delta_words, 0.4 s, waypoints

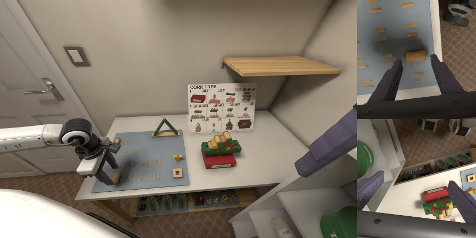R 271 185 71, 0 100 0, -94 0 35, 128. L -278 502 226, 0 100 0, 7 0 -100, 57. Base. Head 20 41. Camera 569, 0 65 76, 100 0 0

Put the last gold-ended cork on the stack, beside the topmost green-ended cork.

R right 0 L left 2 down 41 away 1 tipaway 0 B500500500
